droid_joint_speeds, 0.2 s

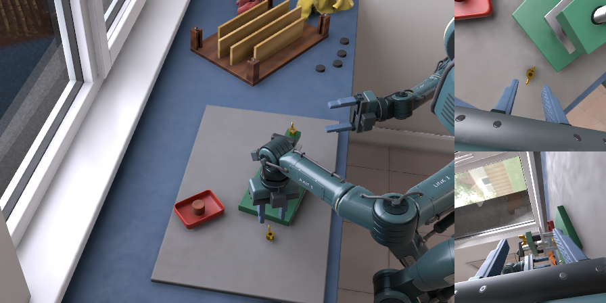R joints -4 38 -45 133 -50 -34 -20, 402 -75 125, 91 41 -1, -1 0 -100, 76. L joints 86 50 -91 87 88 -85 -29, 514 288 97, 0 -1 -100, -92 -40 0, 40. Torso joints 329. Base. Camera 429 1337 1305, 13 -71 -69, -98 -19 1

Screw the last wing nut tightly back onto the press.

[-0.01, 0.00, 0.00, 0.00, -0.01, 0.00, 0.00, 0.31, -0.20, -0.03, -0.04, -0.05, -0.12, 0.20, 0.00, 0.63, 0.000, 0.000, 0.000, 0.00]
